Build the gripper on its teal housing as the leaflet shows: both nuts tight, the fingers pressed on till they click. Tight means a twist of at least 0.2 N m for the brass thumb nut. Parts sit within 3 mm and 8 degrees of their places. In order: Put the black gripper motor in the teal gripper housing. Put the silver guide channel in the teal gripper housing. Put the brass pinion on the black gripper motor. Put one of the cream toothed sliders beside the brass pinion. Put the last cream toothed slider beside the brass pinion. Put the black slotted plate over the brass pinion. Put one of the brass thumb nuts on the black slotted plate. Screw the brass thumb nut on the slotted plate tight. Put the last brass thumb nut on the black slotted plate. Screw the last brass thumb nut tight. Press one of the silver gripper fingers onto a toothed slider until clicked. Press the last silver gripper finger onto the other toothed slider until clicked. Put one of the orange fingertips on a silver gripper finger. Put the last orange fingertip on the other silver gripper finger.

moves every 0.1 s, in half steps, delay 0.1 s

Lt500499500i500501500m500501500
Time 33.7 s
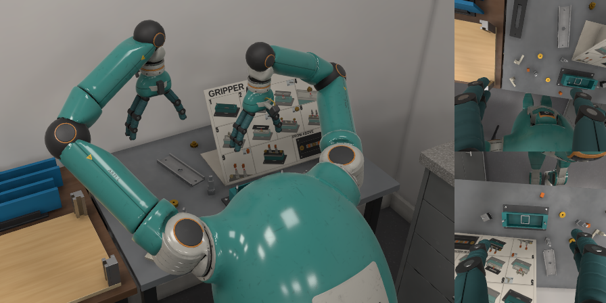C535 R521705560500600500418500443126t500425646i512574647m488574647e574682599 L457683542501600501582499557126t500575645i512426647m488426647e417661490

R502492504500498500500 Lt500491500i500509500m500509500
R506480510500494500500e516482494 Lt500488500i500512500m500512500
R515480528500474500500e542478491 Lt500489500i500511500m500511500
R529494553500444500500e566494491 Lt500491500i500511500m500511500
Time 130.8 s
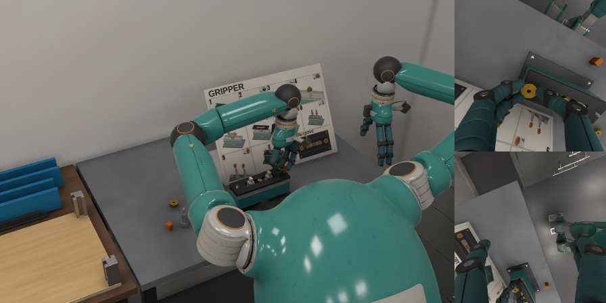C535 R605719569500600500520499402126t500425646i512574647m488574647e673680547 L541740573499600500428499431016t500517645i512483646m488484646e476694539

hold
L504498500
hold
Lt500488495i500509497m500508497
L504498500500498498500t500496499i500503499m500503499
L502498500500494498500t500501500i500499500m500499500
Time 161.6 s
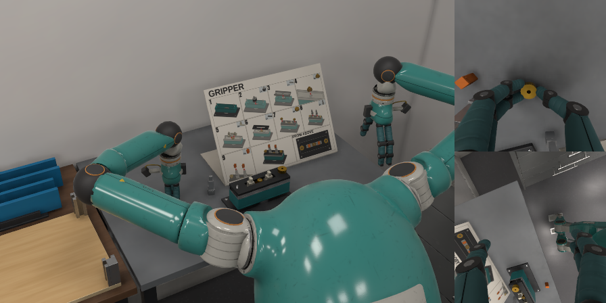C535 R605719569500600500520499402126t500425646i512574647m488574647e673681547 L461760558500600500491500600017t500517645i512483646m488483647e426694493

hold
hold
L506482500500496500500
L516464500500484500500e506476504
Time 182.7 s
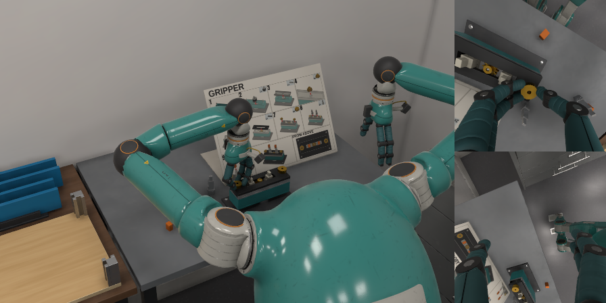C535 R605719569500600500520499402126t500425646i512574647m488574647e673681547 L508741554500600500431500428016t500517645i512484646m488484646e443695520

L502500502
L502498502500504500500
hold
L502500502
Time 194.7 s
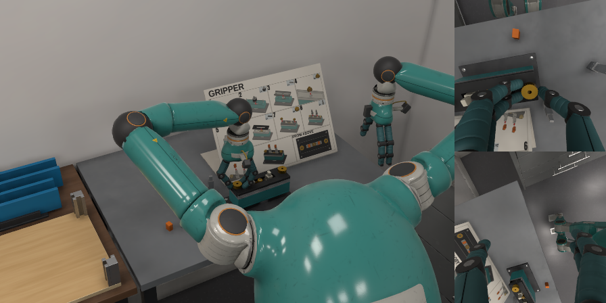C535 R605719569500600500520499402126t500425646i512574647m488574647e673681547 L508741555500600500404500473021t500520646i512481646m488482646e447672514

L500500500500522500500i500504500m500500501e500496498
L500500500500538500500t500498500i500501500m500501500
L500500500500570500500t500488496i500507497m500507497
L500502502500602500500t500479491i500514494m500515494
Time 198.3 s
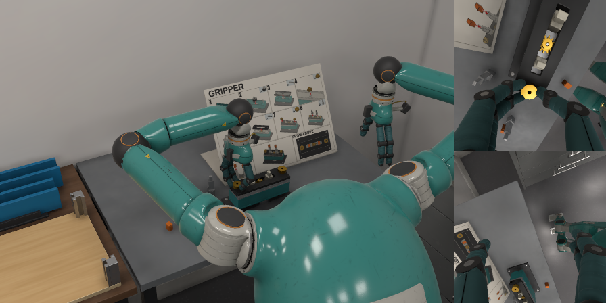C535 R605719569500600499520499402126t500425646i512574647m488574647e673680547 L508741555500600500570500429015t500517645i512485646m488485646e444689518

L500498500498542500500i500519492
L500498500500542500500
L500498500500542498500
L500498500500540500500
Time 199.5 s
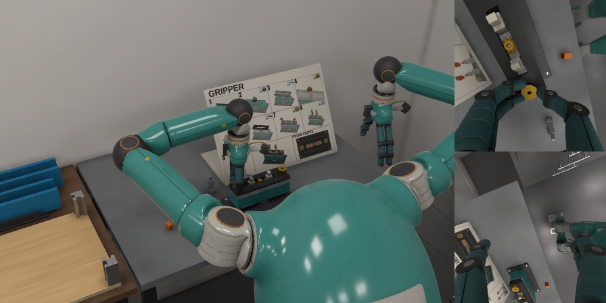C535 R605719569500600500520500402126t500425646i512574647m488574647e673681547 L508741554500600500503500400015t500517645i512486645m488485646e443692519

L500498502500516500500
L500500500500500500500
hold
hold
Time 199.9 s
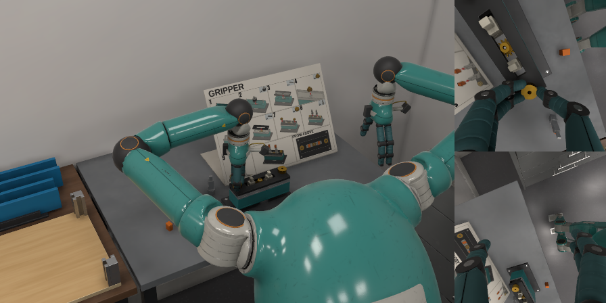C535 R605719569500600500520500402126t500425646i512574647m488574647e673681547 L508741554500600500497500400015t500517645i512486645m488485646e443692519

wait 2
Lt500477489i500516493m500518492
Lt500489495i500508497m500509496
Lt500501500i500500501m500500501
Lt500502500i500499500m500499500
Lt500502500i500497500m500497500
Lt500503500i500496500m500496500
Li500497500
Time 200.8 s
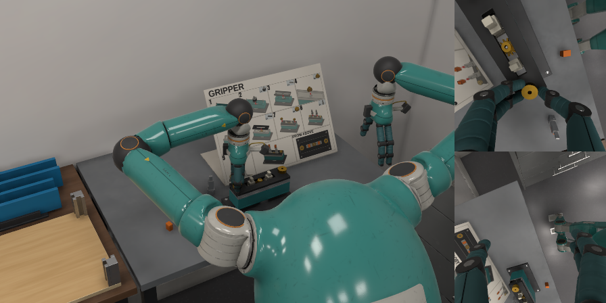C535 R605719569500600499520499402126t500425646i512574647m488574647e673681547 L508741555500600500498500400020t500520645i512483646m488483646e443692519

Li500498500m500498500
Lt500500499
Lt500499500m500498500
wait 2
L494488496t500505500i500495500m500493500
L482474492500498500500i500493500m500491500
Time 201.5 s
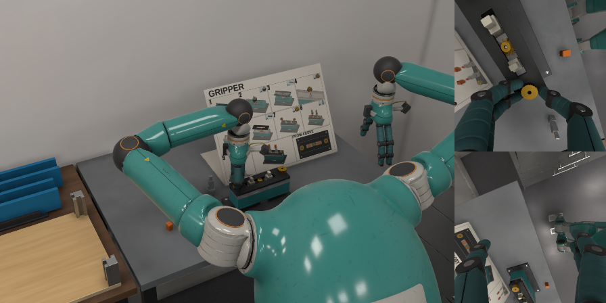C535 R605719569500600500520499402126t500425646i512574647m488574647e673681547 L508741554500600500498500400024t500521645i512481646m488479646e443692519

L452474477502494500500t500505500m500494500
L425482462504490500500t500503500m500498500
L409492454506488500500
L405502452506486500500e436496395
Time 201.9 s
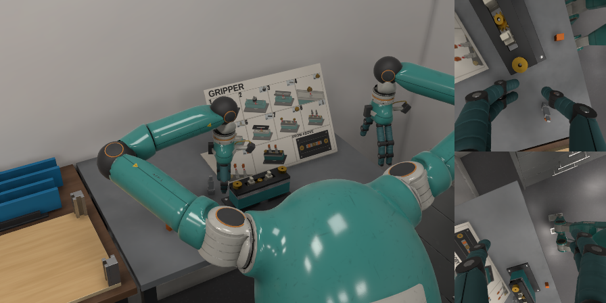C535 R605719569500600500520500402126t500425646i512574647m488574647e673681547 L496736548500600502503502400036t500527645i512474646m488473646e436690510

L405508452504486500500i500499501e443494385
L411512454504488500500e456492387
L427522462504492500500
L447528473502494500500
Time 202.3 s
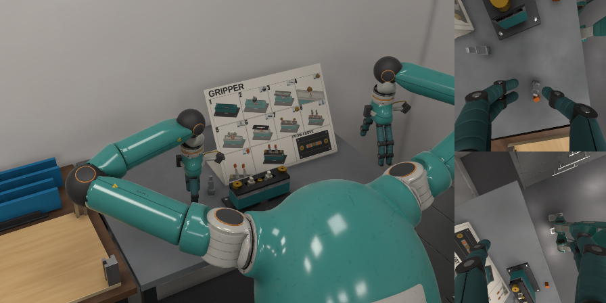C535 R605719569500600500520500402126t500425646i512574647m488574647e673681547 L476738538500600507513507401037t500528645i512473647m488473646e424689486

L470522485
L490514496
hold
L500502500
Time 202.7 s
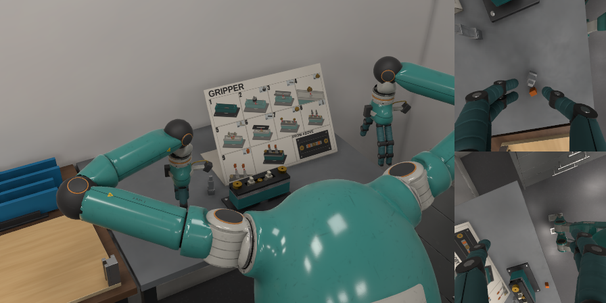C535 R605719569500600499520499402126t500425646i512574647m488574647e673681547 L470743536500600507515507401038t500528645i512473647m488473646e421689476

hold
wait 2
L500514500
L498532500
L498550500
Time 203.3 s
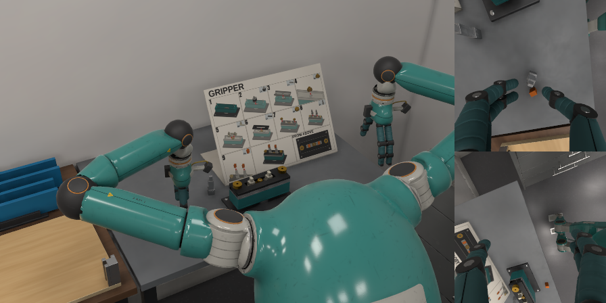C535 R605719569500600500520500402126t500425646i512574647m488574647e673681547 L470744536499600507515507401038t500528645i512473647m488473646e421690476

L500560500
L502558500
L502548500
L500532500
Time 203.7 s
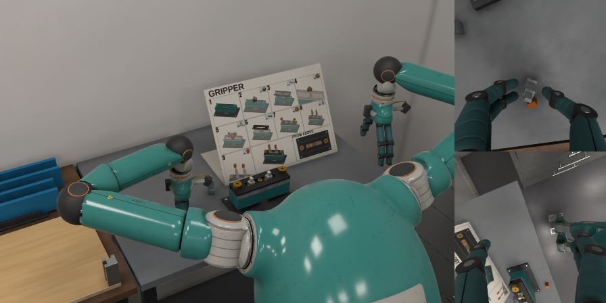C535 R605719569500600500520500402126t500425646i512574647m488574647e673681547 L470756536499600507515507401038t500528645i512473647m488473646e421694476

L500516500
L500506500
hold
hold
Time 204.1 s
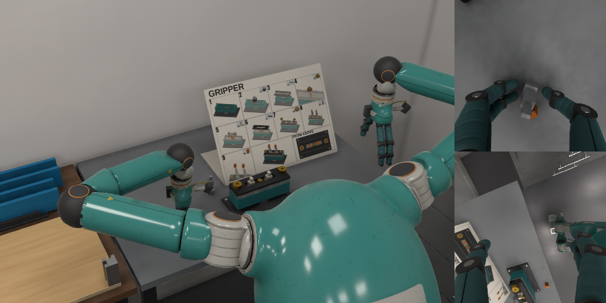C535 R605719569500600500520500402126t500425646i512574647m488574647e673681547 L470760536499600507515507401038t500528645i512473647m488473646e420696477

hold
Lt500496501i500506500m500504501
hold
Lt500496500m500505500
Lt500495500i500506500m500506500
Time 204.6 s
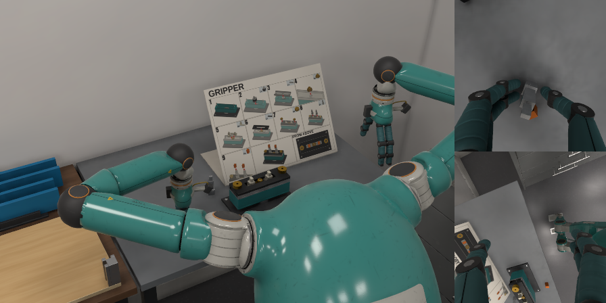C535 R605719569500600500520499402126t500425646i512574647m488574647e673681547 L470760536499600507515507401031t500525646i512477647m488476647e420696477

Lt500494500i500506500m500506500
Li500506500m500505500
Lt500495500i500506500m500506500
Lt500494500i500506500m500506500
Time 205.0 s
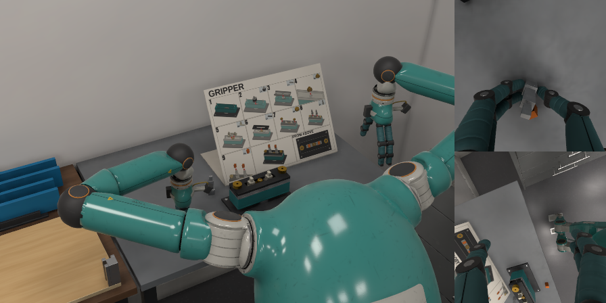C535 R605719569500600500520499402126t500425646i512574647m488574647e673681547 L470760536499600507515507401019t500519646i512483647m488482647e420696477

Li500506500m500506500
Lt500500499i500501499m500506499
Lt500500499m500506499
Lm500506500
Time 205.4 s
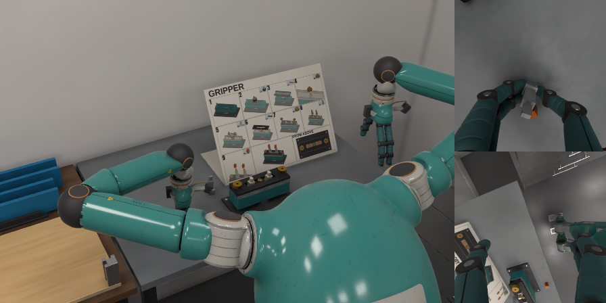C535 R605719569500600500520500402126t500425646i512574647m488574647e673681547 L470760536499600507515507401014t500518646i512485648m488488647e420696477

Lm500505500
Lm500505500
Lt500494498i500504499m500504498
Lt500484493i500512495m500510494
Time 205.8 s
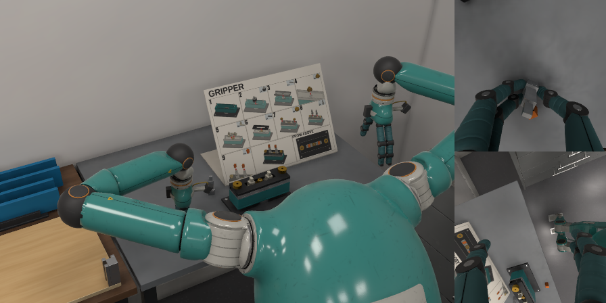C535 R605719569500600500520499402126t500425646i512574647m488574647e673681547 L470760536499600507515507401013t500518646i512485647m488492647e420696477

Lt500475488i500520492m500517491
Li500521491m500515492
Lt500483493i500518493m500508497
Li500519492m500506498
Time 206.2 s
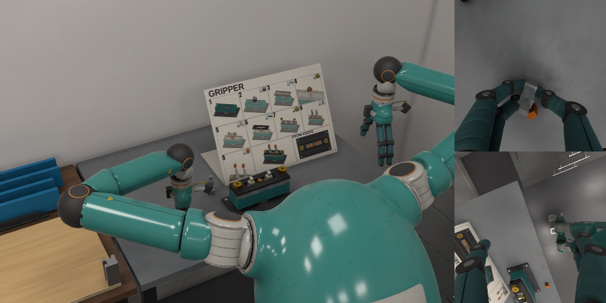C535 R605719569500600500520499402126t500425646i512574647m488574647e673681547 L470760536499600507515507401005t500514644i512485647m488498644e420696477

hold
hold
L500482500
L500458500
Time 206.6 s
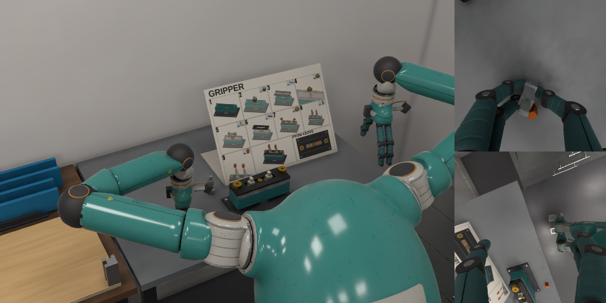C535 R605719569500600500520499402126t500425646i512574647m488574647e673681547 L470760536499600507515507401006t500514645i512485647m488497645e420696477

L500426500500498500500e504464494
L504402502500494500500
L526400515500484500500
L553414527500474498500t500481490i500521490m500508496
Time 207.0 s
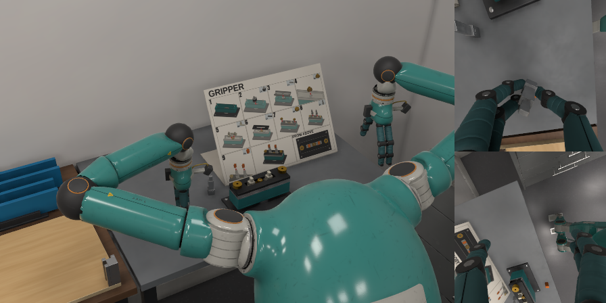C535 R605719569500600500520500402126t500425646i512574647m488574647e673680547 L471743536499600508518508402006t500514645i512485647m488497645e421690476

L581442542502468498500t500479489i500523489m500509495
L599468552502468498500t500484492i500519491m500505497e546486613
L605486556502468498500t500483492i500520491m500506497
L607492554504468498500t500484492m500505498
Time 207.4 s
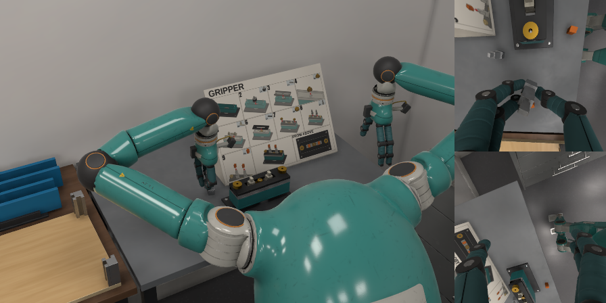C535 R605719569500600499520499402126t500425646i512574647m488574647e673681547 L490731546499600508540508409006t500514644i512485647m488497645e428687496

L609494554504468498500
L609494554504468498500t500483492i500521491e586484592
L607496554504468498500e592480580
L601500550504470498500t500480490i500523489m500508496
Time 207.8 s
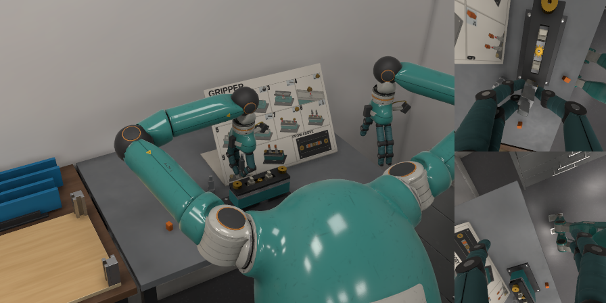C535 R605719569500600500520500402126t500425646i512574647m488574647e673681547 L513730558497599510561509422006t500514644i512485647m488497645e445684519

L583510542504478498500t500478488i500525488m500510495
L563518531504486498500t500477487i500526487m500511494
L536520519t500476487m500511495
L512514506t500479489i500525488m500509496
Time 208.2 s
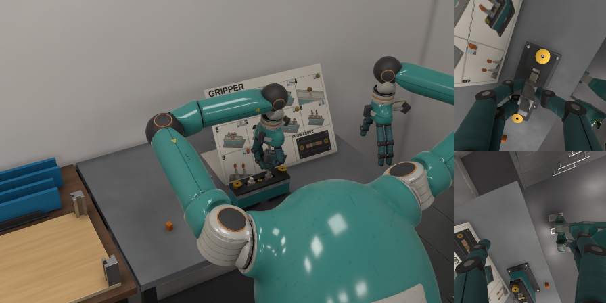C535 R605719569500600500520499402126t500425646i512574647m488574647e673681548 L530733566497599511572510432005t500513644i512485647m488497644e463683531

Lt500482491i500523489m500506498
L498502500t500484493i500521491m500504499
Li500521490
Lm500505498
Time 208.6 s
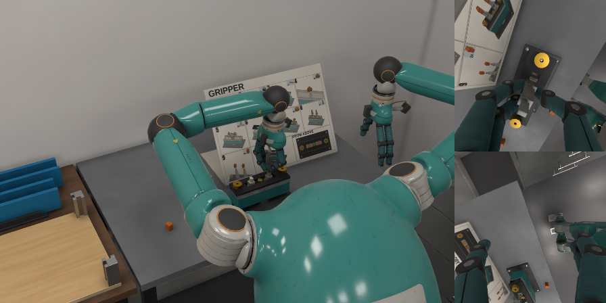C535 R605719569500600500520500402126t500425646i512574647m488574647e673681547 L530734567497599512572510432006t500514644i512485647m488497645e464684532

hold
hold
L502502498
L504506498498498502500
L504508498498496502500
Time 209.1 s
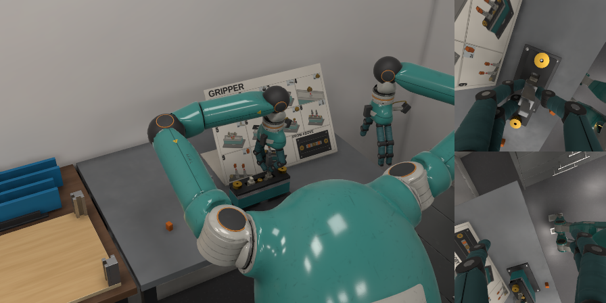C535 R605719569500600500520499402126t500425646i512574647m488574647e673681547 L530734566497599512572510432006t500514645i512485647m488497645e464684532

L502508498
L500510500
L500512500
L500510500
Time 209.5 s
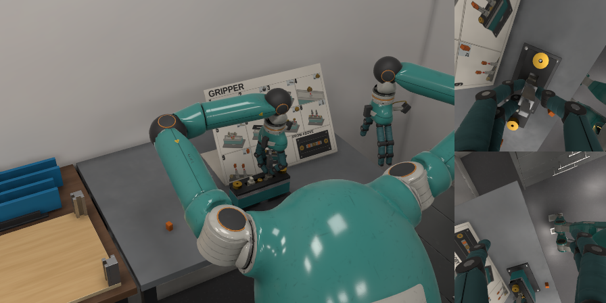C535 R605719569500600500520499402126t500425646i512574647m488574647e673681547 L531736566496599511574510433006t500514645i512485647m488497645e464685532

L500510500
L500510500i500522490m500504498
L500512500
L500508500
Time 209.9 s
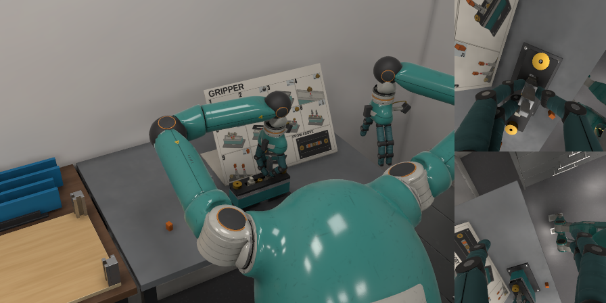C535 R605719569500600500520499402126t500425646i512574647m488574647e673681547 L531738566496599511574510433006t500514645i512485647m488497645e464686533

hold
Lt500481490i500524488m500505498
Lt500478489i500526487m500507497
Lt500476487i500527486m500509496
L498506500
L498512500
L498516500i500528486
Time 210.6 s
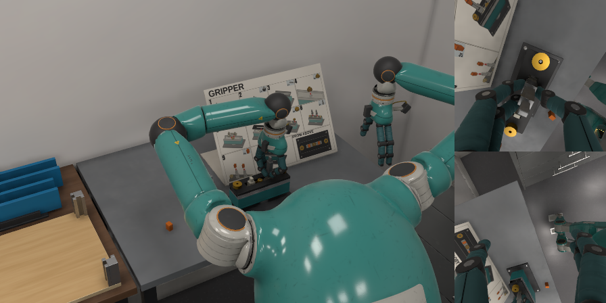C535 R605719569500600500520500402126t500425646i512574647m488574647e673681547 L531739566496599511573510433005t500513644i512485646m488497645e464687533

L498520500
L498522500
L498522500498500502500i500523491m500515492
L498518500
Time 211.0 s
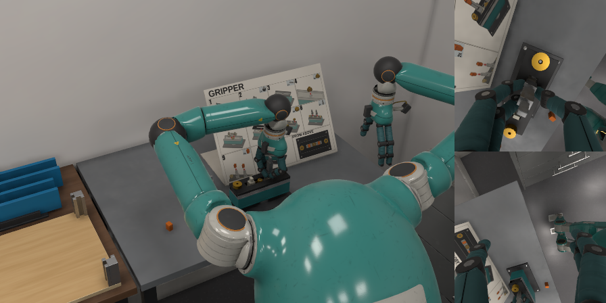C535 R605719569500600500520500402126t500425646i512574647m488574647e673681547 L531740566496599512574511433004t500513644i512485646m488498645e464687533

L498514500
L498508502
L498502502
L498498502
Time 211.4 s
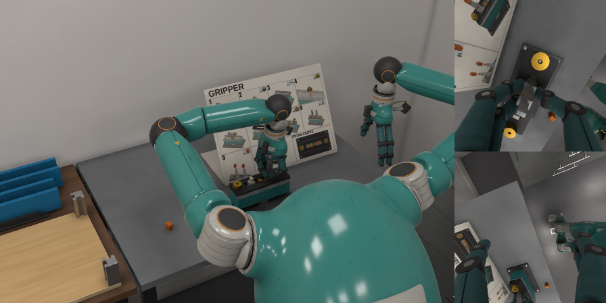C535 R605719569500600500520499402126t500425646i512574647m488574647e673681547 L531740566496599511573511433004t500512643i512484647m488498644e464687533

L498494500
L500494500
L500496500t500483492i500521491m500509495
Lt500486494i500520492m500507496
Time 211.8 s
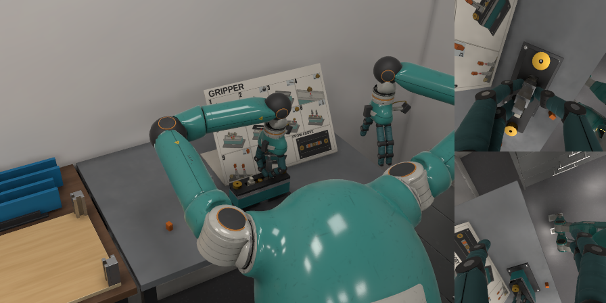C535 R605719569500600500520499402126t500425646i512574647m488574647e673681547 L531739566495599511573511433003t500512643i512483648m488499644e464687533

Lt500483492i500522490m500509495
Lt500480490i500524489m500511494
Lt500490495i500513495m500506497
Lt500500499i500500501m500500501
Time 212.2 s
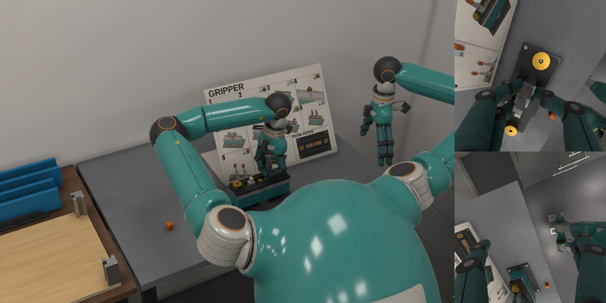C535 R605719569500600500520500402126t500425646i512574647m488574647e673681547 L531739566495599511573510433004t500512644i512483648m488499644e464687533

Lt500502500i500498500m500498500
Lt500502500i500497500m500497500
Lt500503500i500497499m500496499
Lt500509501i500493499m500486501
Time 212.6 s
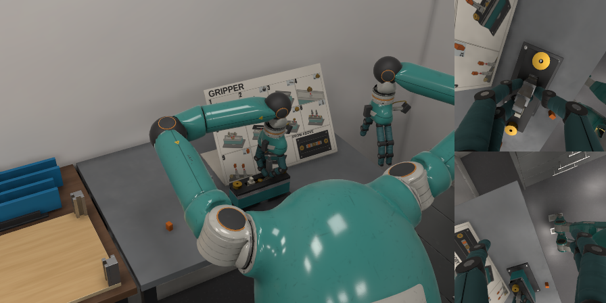C535 R605719569500600500520500402126t500425646i512574647m488574647e673681547 L531739566495599511573511433008t500514644i512481648m488497645e464687533

Lt500512501m500479501
Li500496499m500482502
Lt500504501i500500499m500489501
hold
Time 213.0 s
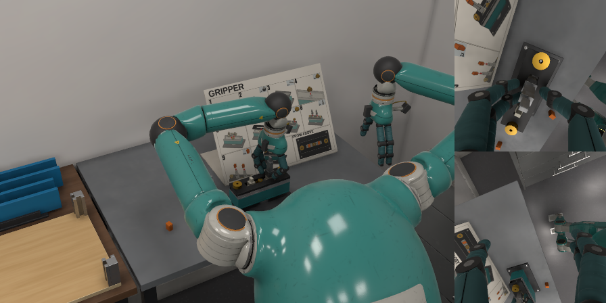C535 R605719569500600500520499402126t500425646i512574647m488574647e673681547 L531739566495599511573511433030t500525645i512475647m488480646e464686533

hold
hold
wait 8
L500482500t500503500i500497500m500497500
L496464498500496500500
